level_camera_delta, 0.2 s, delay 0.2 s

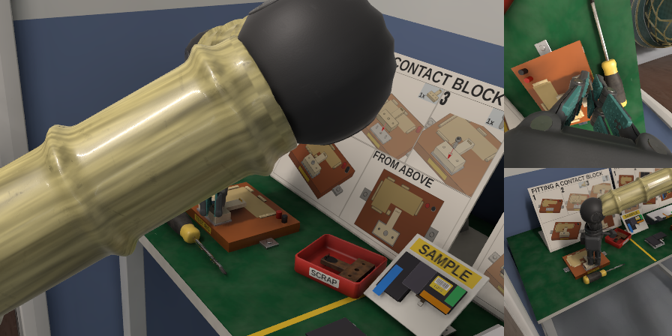R -45 473 898, 0 100 0, -100 0 8, 10. Base. Camera 529, 2 42 91, 100 -4 0

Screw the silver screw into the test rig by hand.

R491500504500583500490 B500500500
